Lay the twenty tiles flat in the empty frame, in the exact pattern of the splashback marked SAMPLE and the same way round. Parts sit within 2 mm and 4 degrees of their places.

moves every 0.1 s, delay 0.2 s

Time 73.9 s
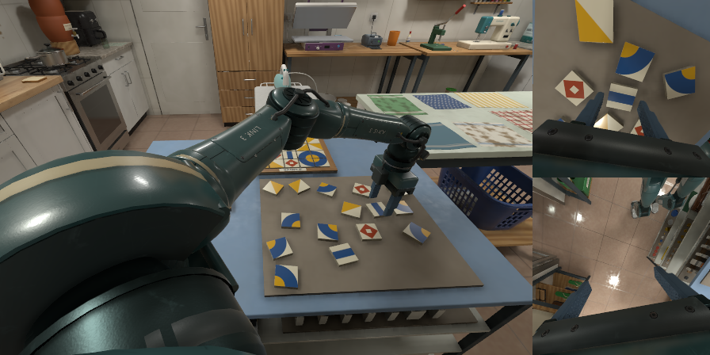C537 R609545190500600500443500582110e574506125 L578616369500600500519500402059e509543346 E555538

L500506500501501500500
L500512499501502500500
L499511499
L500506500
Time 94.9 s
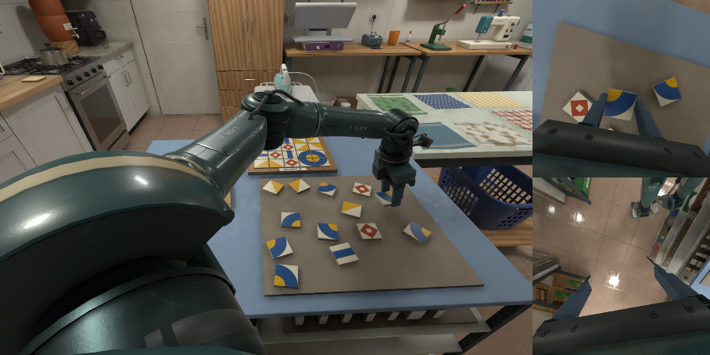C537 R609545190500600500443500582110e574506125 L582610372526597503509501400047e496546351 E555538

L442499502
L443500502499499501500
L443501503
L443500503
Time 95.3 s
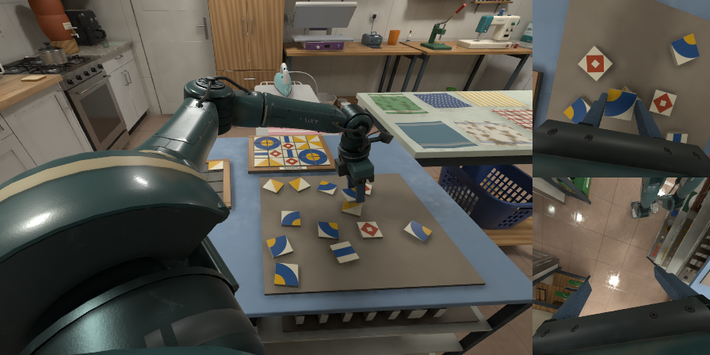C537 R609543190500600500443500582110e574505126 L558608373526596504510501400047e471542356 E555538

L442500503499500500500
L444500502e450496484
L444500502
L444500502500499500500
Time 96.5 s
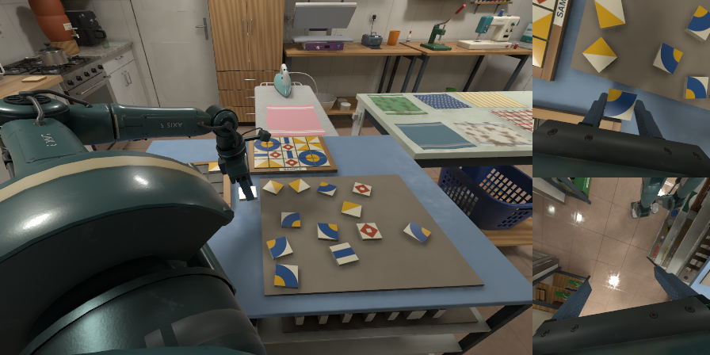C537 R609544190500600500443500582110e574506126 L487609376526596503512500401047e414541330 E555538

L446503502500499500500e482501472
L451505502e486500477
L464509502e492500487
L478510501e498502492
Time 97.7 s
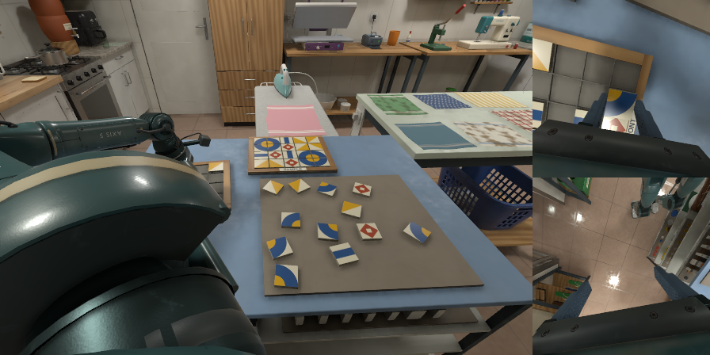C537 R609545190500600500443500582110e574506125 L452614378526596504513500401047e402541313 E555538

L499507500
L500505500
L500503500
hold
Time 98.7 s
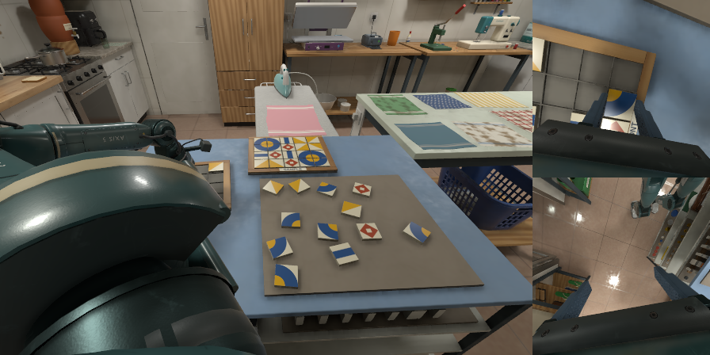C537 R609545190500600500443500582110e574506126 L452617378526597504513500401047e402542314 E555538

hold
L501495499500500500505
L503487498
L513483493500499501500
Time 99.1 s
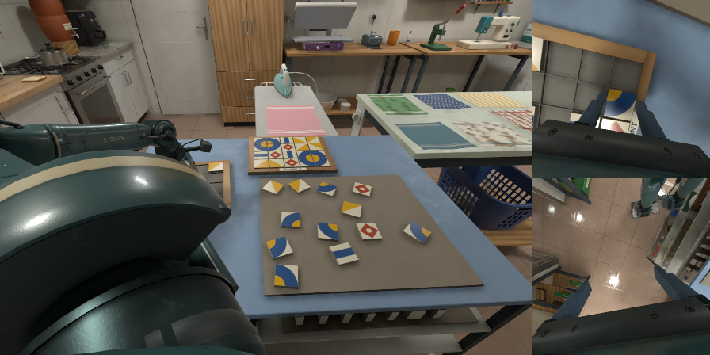C537 R609545190500600500443500582110e574506126 L452618378526597503513500401054e402542314 E555538

L526483484500497504500e500496500
L537487477499496505500
L542492473499495506500
L545497471499495506500
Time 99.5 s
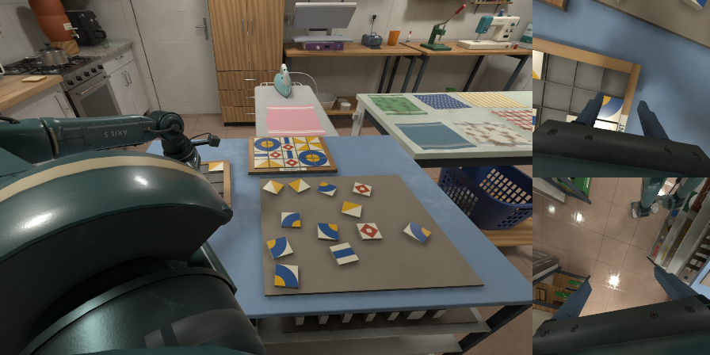C537 R609545190500600500443500582110e574506126 L460611373522597504515500401059e402540314 E555538

L545499469499495506500e514500523
L544499469499495506500e518504527
L544500469499495505500
L545500469498495505500
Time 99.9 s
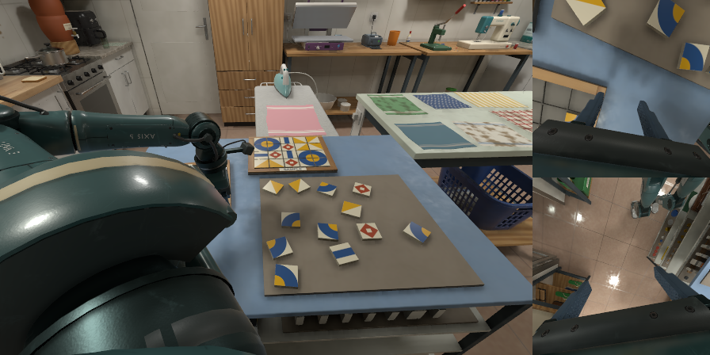C537 R609545190500600500443500582110e574506126 L478610361514599504522500402059e406538321 E555538

L544501468498495506500
L542503468498495506500
L540507469499495505500
L531510475499496504500
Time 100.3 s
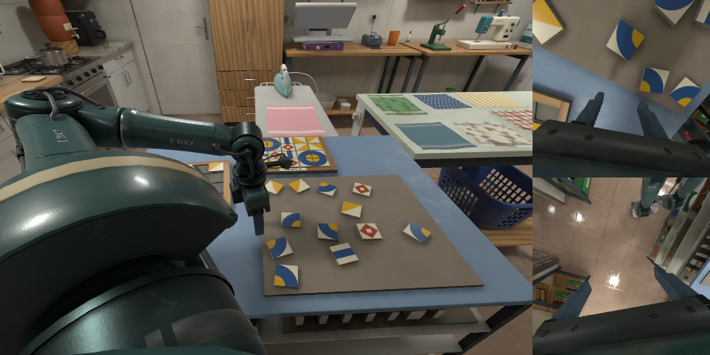C537 R609545190500600500443500582110e574506126 L497610347505600502528500404059e419540335 E555538

L520513484
L510512492499498501500
L503506497
hold
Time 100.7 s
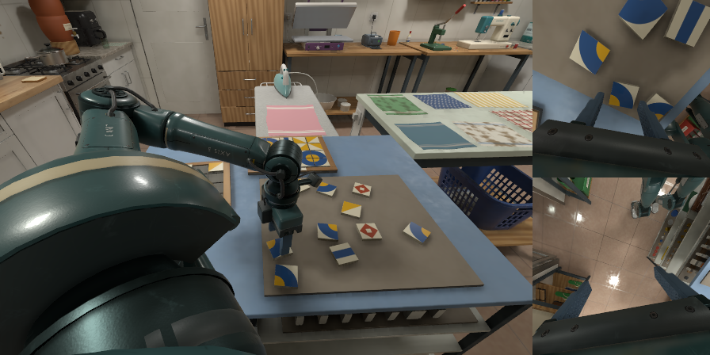C537 R609545190500600500443500582110e574506125 L508614338500600501533501405059e435543347 E555538

hold
L500506500500502499500
L500512500
L500512500
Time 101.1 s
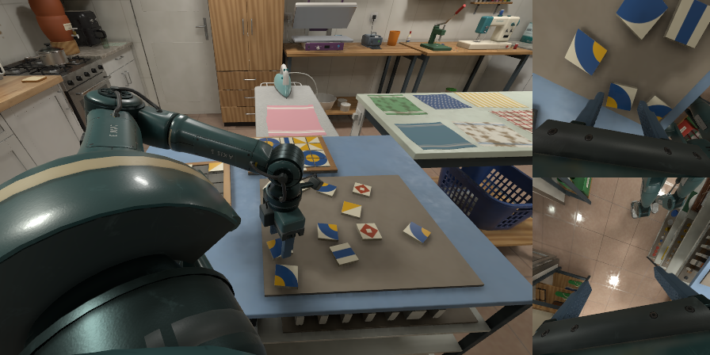C537 R609545190500600500443500582110e574506126 L509615338500600500533500406059e436544347 E555538

L500507500
hold
hold
L500500500500501500480
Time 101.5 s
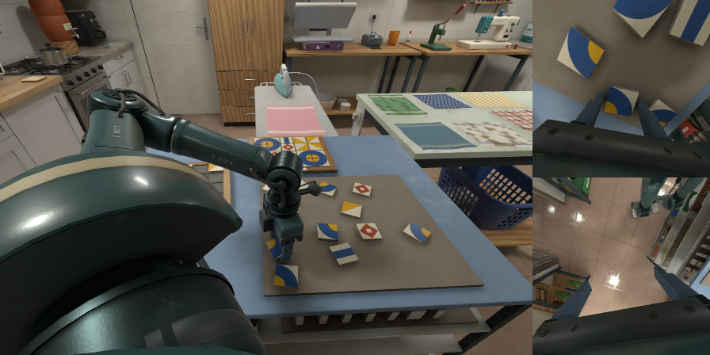C537 R609545190500600500443500582110e574506125 L509619338501600500532500405059e437544347 E555538

hold
hold
hold
L500498500
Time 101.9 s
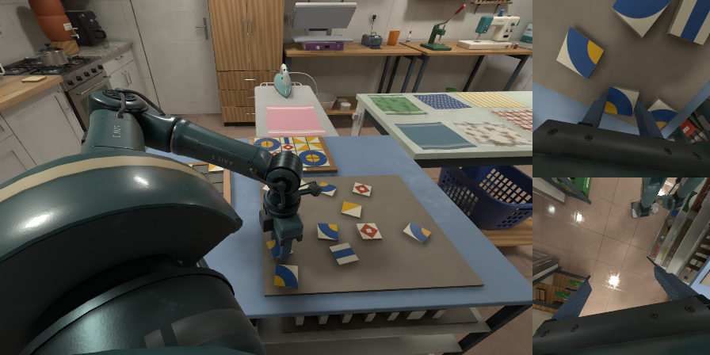C537 R609545190500600500443500582110e574506125 L509620338501600500531500405048e437544348 E555538

L499491501
L496482504
L484479515500501500500
L472480526499503500500
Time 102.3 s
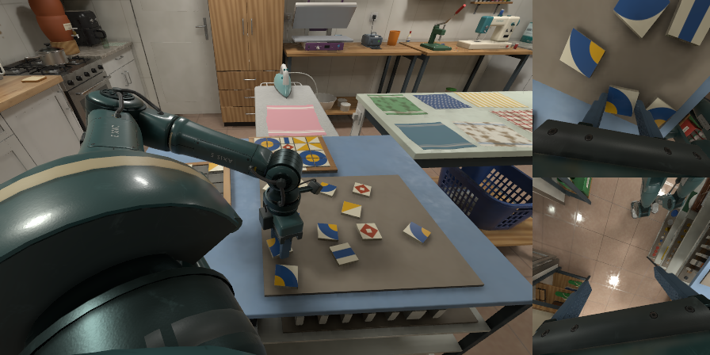C537 R609545190500600500443500582110e574506125 L508617338501600500531500405047e436544347 E555538

L463486534499504500500
L459493538500505500500e467495476
L457498539500505501500e471498477
L458499539500505500500e477499479
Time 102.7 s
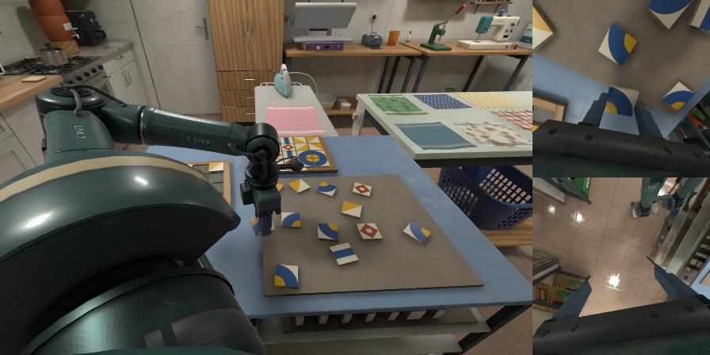C537 R609545190500600500443500582110e574506125 L496610349501600500527499404047e425541340 E555538

L458500539500505500500e482498482
L457502539500506500500e486498485
L459504538500506500500e491499490
L463506534501505500500e495499494
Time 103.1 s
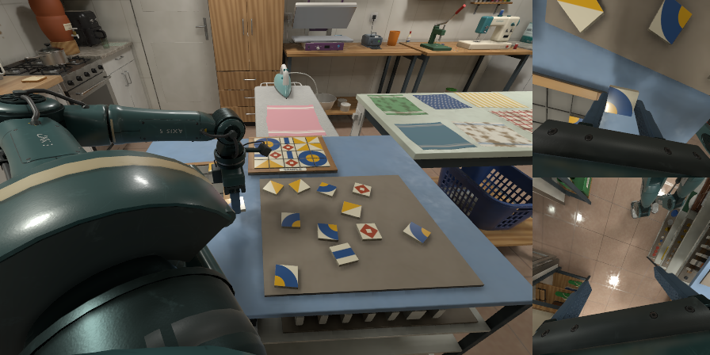C537 R609545190500600500443500582110e574506125 L481610364501600499521499402047e415540331 E555538

L472510525501503501500e498500498
L484512515501502501500
L494508507
hold
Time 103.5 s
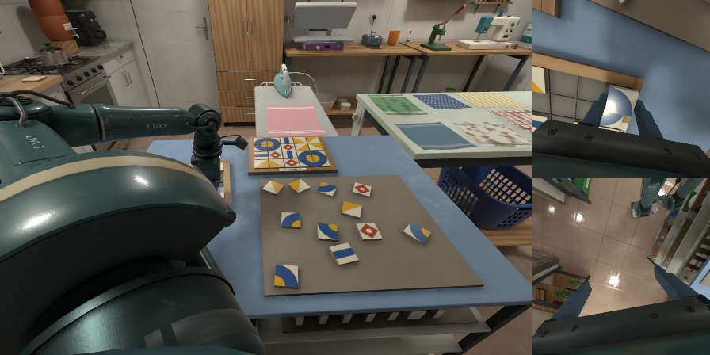C537 R609545190500600500443500582110e574506125 L464613378500600500514500401047e412539328 E555538

L500500500500500500500
hold
hold
L501503500500501500500
L501507499
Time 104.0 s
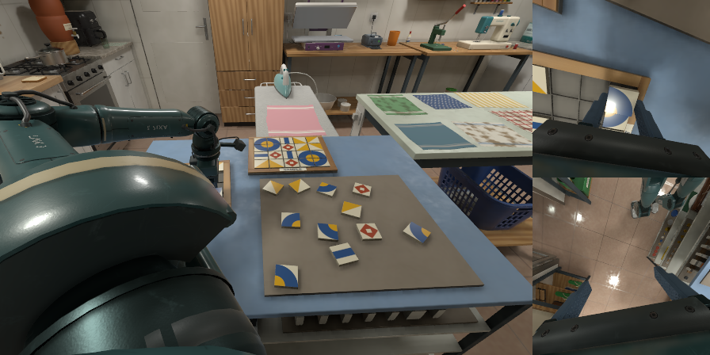C537 R609545190500600500443500582110e574506125 L463615380500600500513500401047e412540328 E555538

L501509499500501500500
L500508500
L500505500
L500503500
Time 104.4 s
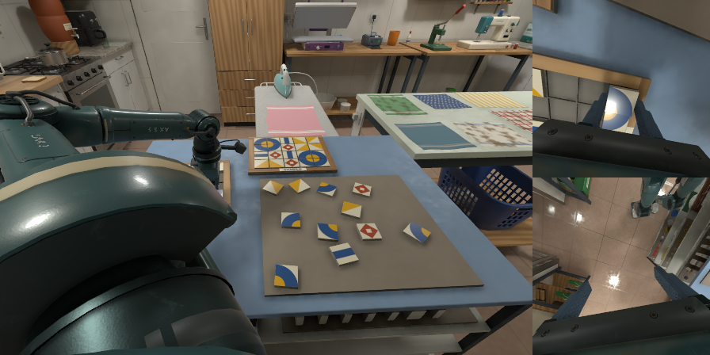C537 R609545190500600500443500582110e574506125 L464617379500600500512500401047e413540329 E555538

hold
hold
hold
L500500500500500500510
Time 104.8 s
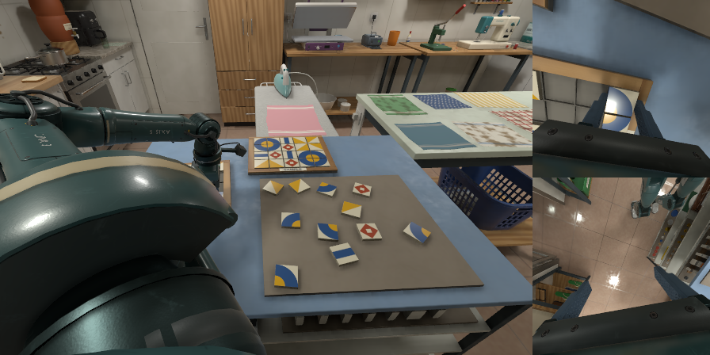C537 R609545190500600500443500582110e574506125 L464618379500600500512500401047e413540329 E555538

L500500500500500500506
hold
hold
L501495500500500500506
L504487499500501500500
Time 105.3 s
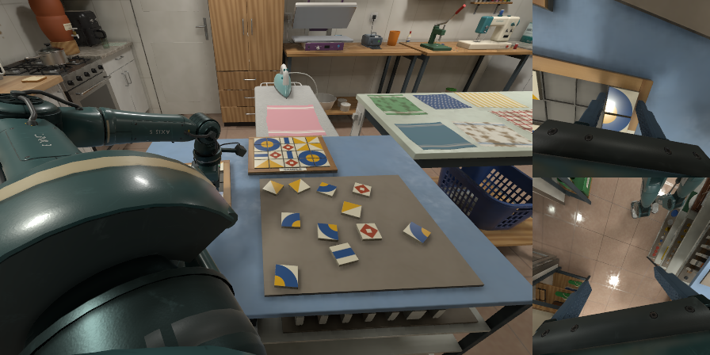C537 R609545190500600500443500582110e574506126 L464618379500600500512500401053e413540330 E555538

L515482498500502500500
L532481497500505500500
L546486495500507500500
L553492494500508500500
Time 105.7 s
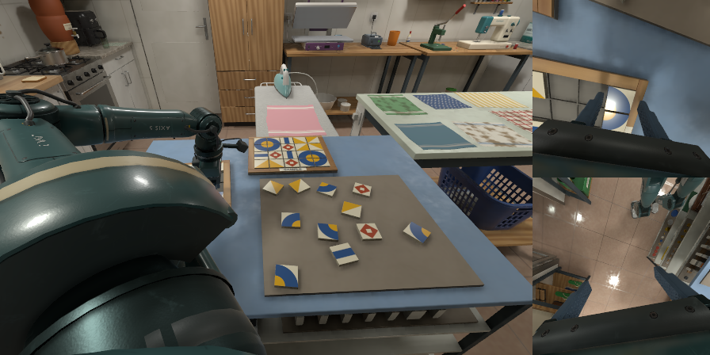C537 R609545190500600500443500582110e574506126 L466614379500600500511500401059e413539330 E555538

L556497494500509500500
L557499494500509500500
L557500494500509500500
L557500494500508500500
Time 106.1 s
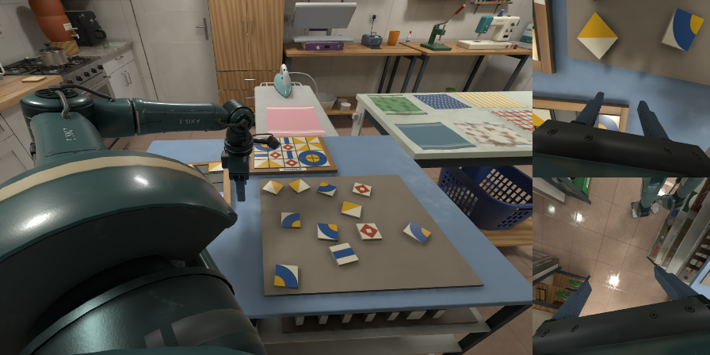C537 R609545190500600500443500582110e574506126 L487610377500600500500500400059e424541339 E555538

L557500494500509500500
L555500494500509500500
L556500494500509499500e548502516
L556500494500508499500e551500513
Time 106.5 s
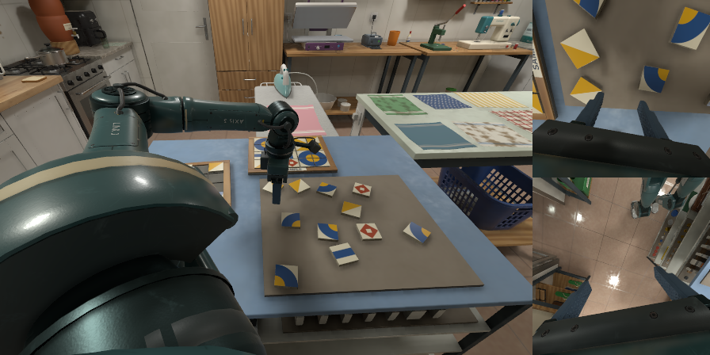C537 R609545190500600500443500582110e574506125 L511610374500600500487500401059e441543350 E555538

L557500494500508499500
L556501494500509500500
L555503494500509500500
L553506494501508500500
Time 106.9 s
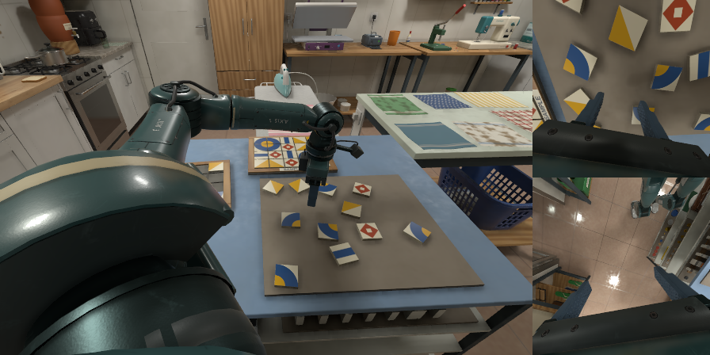C537 R609544190500600500443500582110e574506126 L535609371500600500475500403059e462544355 E555538

L543510495501506499500
L528513497500504499500
L513512499500502499500
L504506500
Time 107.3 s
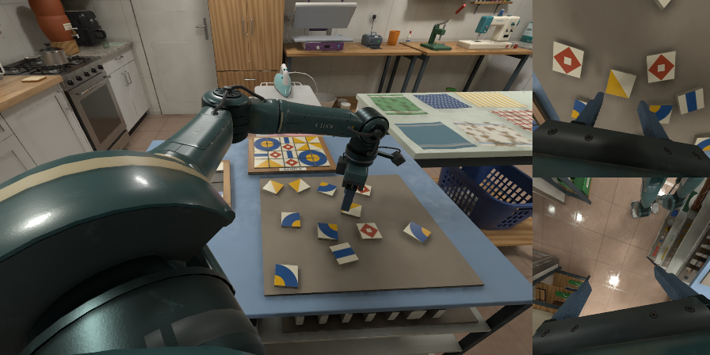C537 R609545190500600500443500582110e574506126 L556612369500600500464500407059e483546355 E555538

hold
hold
L499506500500501501500
L499512501500502501500
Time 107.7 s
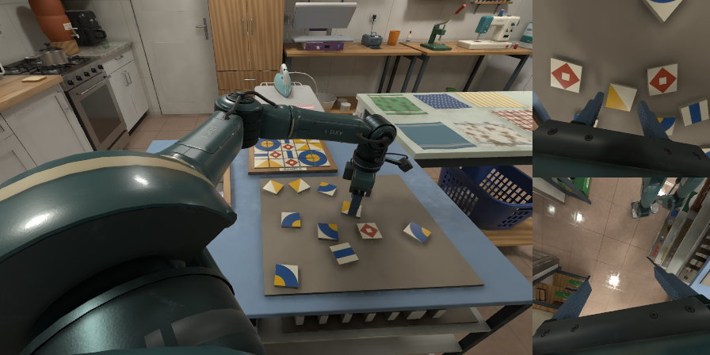C537 R609544190500600500443500582110e574506126 L560615369501600500462500407059e487548354 E555538

L500511501
L500506501
hold
hold
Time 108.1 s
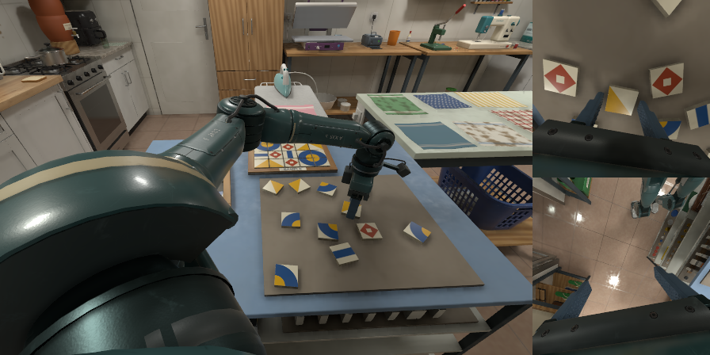C537 R609544190500600500443500582110e574506125 L560619369500600500461500408059e488549353 E555538

L500500500500500500479
hold
hold
hold
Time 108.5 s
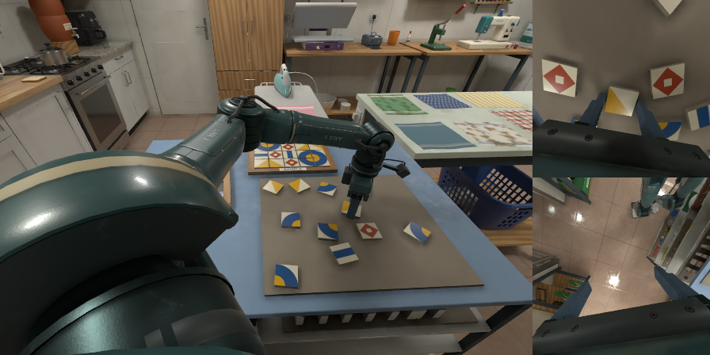C537 R609544190500600500443500582110e574506126 L560619369500600500461500408049e488549353 E555538

L500498500
L499491500
L495483502500501500500
L481479507500506500500
L465481512500510500500
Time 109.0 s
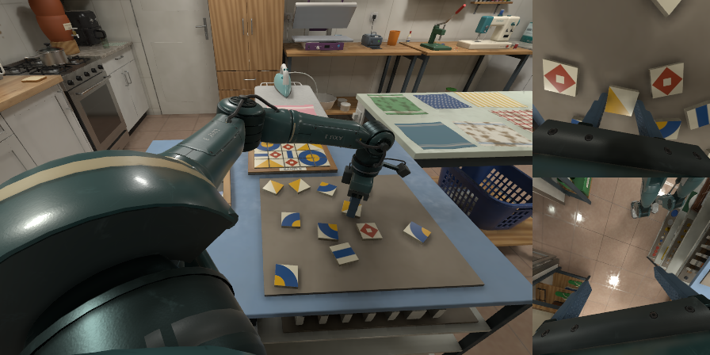C537 R609544190500600500443500582110e574506125 L559618369500600500460500408047e487549353 E555538

L454487517500513500500
L450493519499515500500
L447497519499516500500
L447499519499516500500
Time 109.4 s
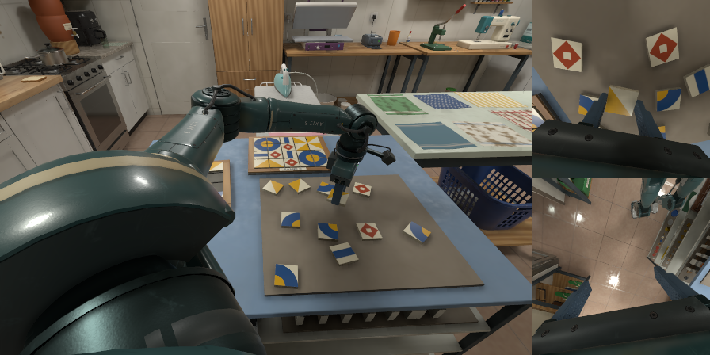C537 R609544190500600500443500582110e574506126 L547610373500600501449501414047e475545355 E555538

L448500519499515500500
L447500519499515501500
L447500519500516500500
L448500519500516500500
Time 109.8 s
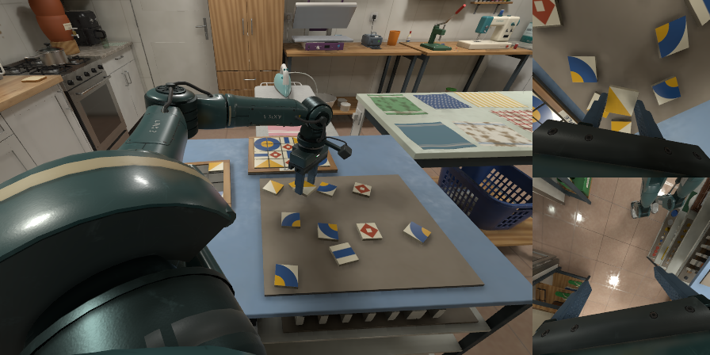C537 R609544190500600500443500582110e574506126 L525609382501600500431500428047e456544354 E555538

L448500519499516500500
L448500519499516500500
L448500519500515500500
L447500519500516500500
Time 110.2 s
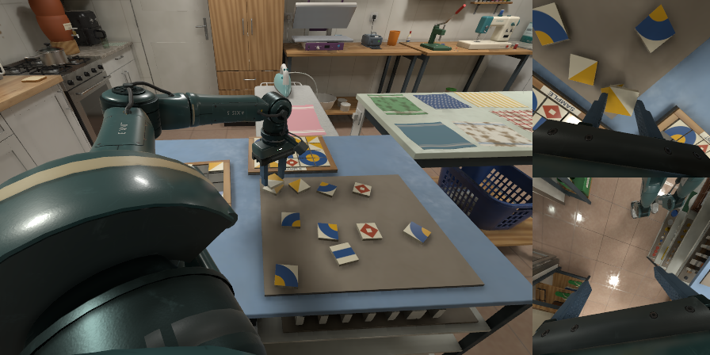C537 R609544190500600500443500582110e574506126 L503609390500600500416500445047e440543349 E555538

L447500519500516500500
L449501519500516500500
L451503518500515500500
L455506516500514500500
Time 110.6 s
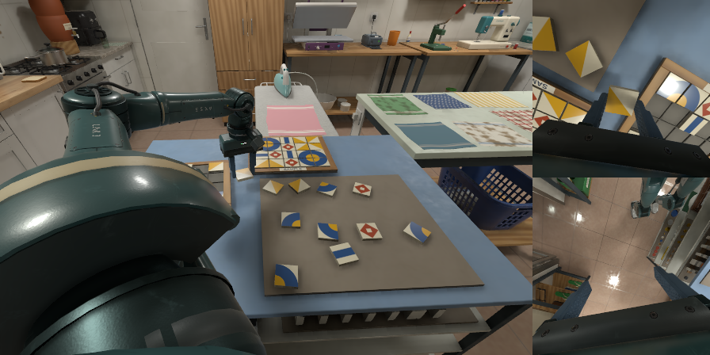C537 R609544190500600500443500582110e574506126 L480609398500600500406500466047e430542344 E555538

L466509512500510501500
L480511507500506501500
L492508503
L498503501500501500500
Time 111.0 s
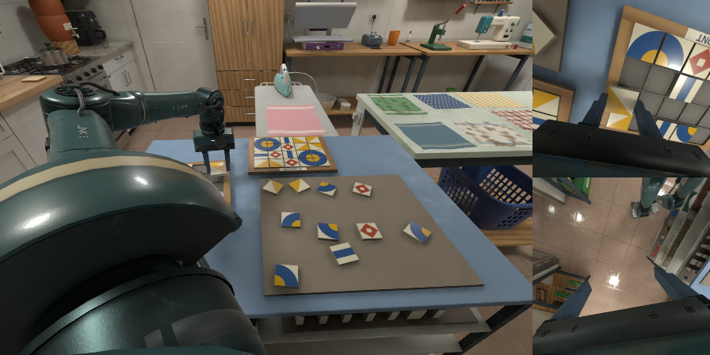C537 R609544190500600500443500582110e574506126 L462612404500600500401500484047e426541341 E555538

hold
hold
L500504499500501500500
L500508499
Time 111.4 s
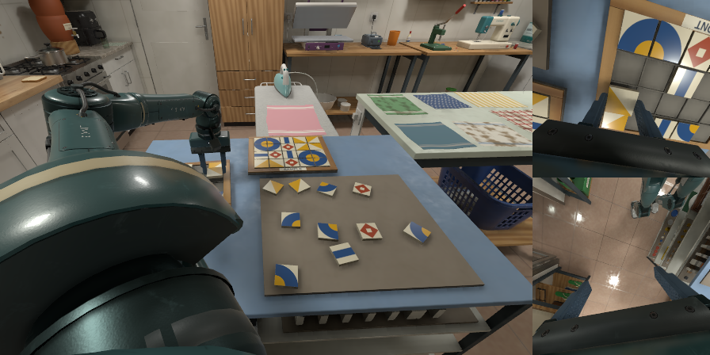C537 R609544190500600500443500582110e574506126 L460614405500600500401500487047e426541341 E555538

L500509499500501500500
L500507500
L500505500
L500503500
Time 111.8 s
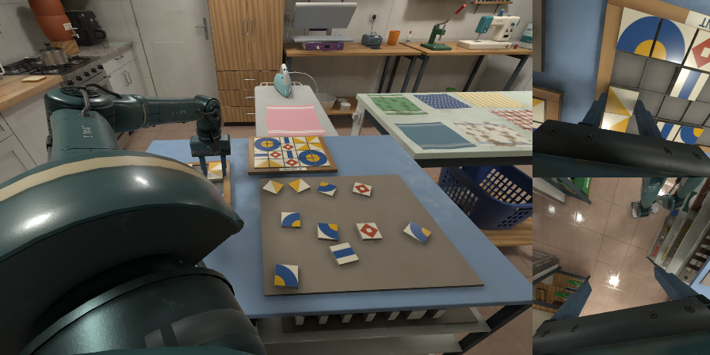C537 R609544190500600500443500582110e574506126 L460617405500600500401500488047e426541341 E555538

hold
hold
hold
L500501500500500500510
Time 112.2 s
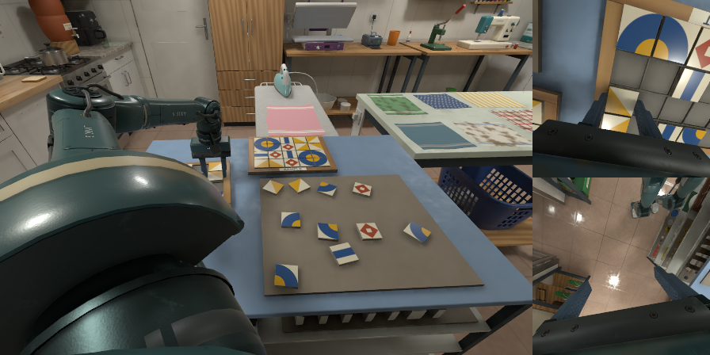C537 R609544190500600500443500582110e574506126 L460618405500600500401500488047e427541342 E555538

L500501500500500500506
L501500500
L501500500
L501495499499501500506
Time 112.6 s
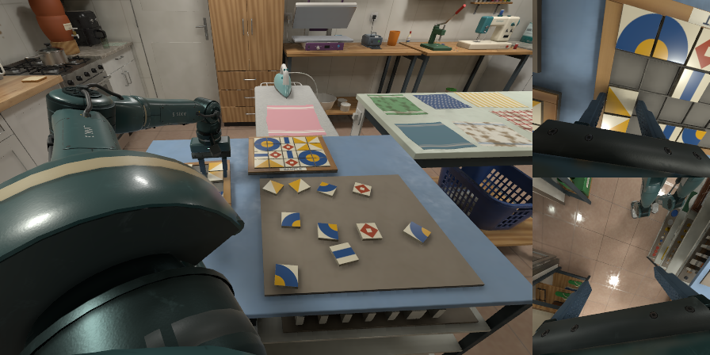C537 R609544190500600500443500582110e574506126 L460618405500600500401500488053e427541342 E555538

L502487496
L508481486499501500500
Re500500500 L517481471498502499500e486499489
L525485459496502499500e485500489
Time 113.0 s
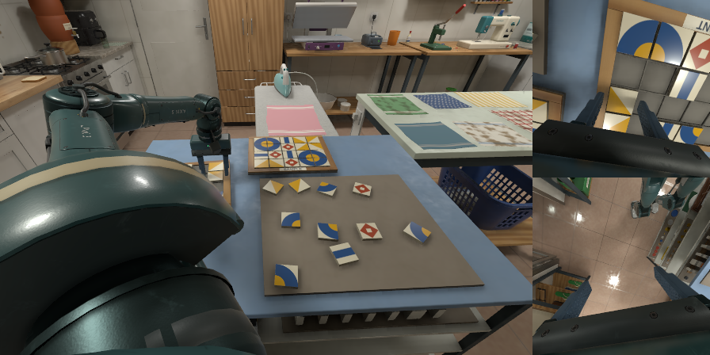C537 R609544190500600500443500582110e574506125 L461615404500600499401500489059e426541341 E555538

L529492453496503500500e489500490
L529497450495503500500e492499493
L530500448495504500500e495499496
L530500449495503500500e498500498
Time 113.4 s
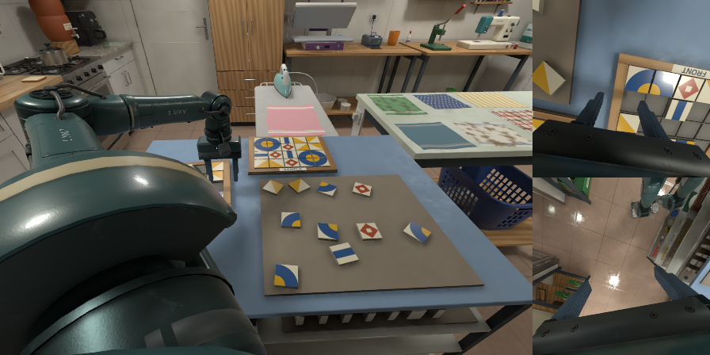C537 R609544190500600500443500582110e574506126 L471609386500600495400500493059e421540337 E555538

L530500449495503500500
L531500448495504499500
L530500450495504499500
L530500450495503500500
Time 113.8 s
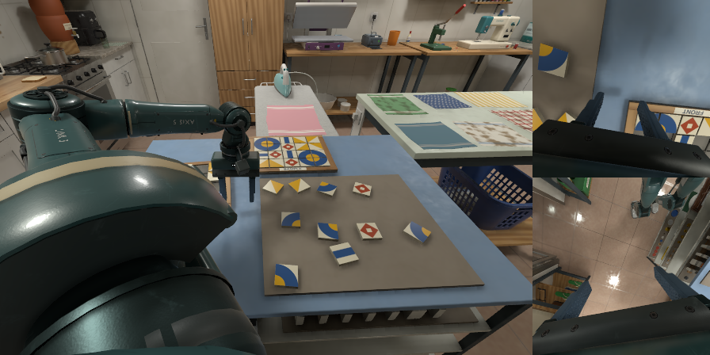C537 R609544190500600500443500582110e574506126 L482609368500599489400499497059e419540336 E555538

L530500450495503500500
L531500449495504500500
L530500450495504500500
L529502451495503500500
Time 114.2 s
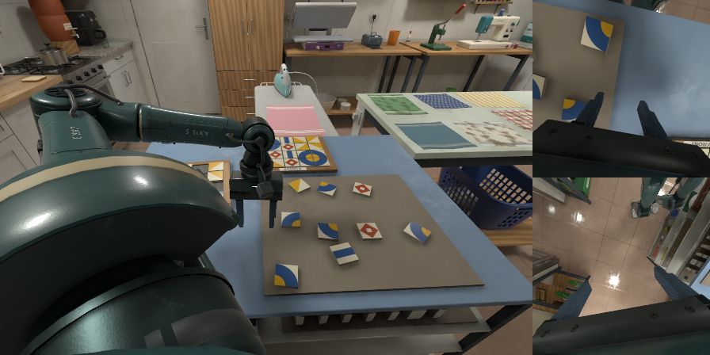C537 R609544190500600500443500582110e574506126 L496609344499598482400500503059e424540339 E555538

L528505453495503500500
L524509461e531506517
L515513474498502500500e523504511
L508511487e512502506
